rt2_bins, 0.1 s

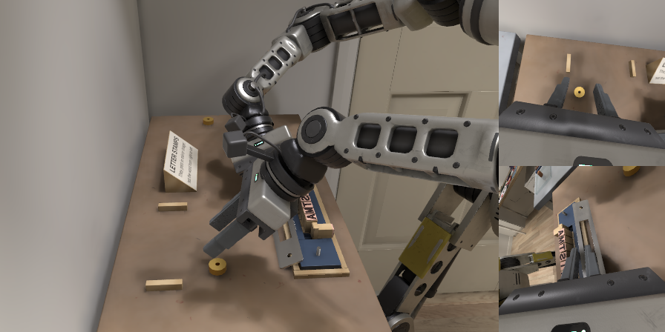R 395 -179 28, 2 79 -62, 83 -36 -43, 13. L 554 -106 71, 55 -35 -76, -54 -84 0, 46. Base. Camera 751 329 468, -42 -75 -51, -88 48 2

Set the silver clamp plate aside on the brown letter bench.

0 128 128 128 128 128 128 255 128 128 128 128 128 128 148 128 128 128
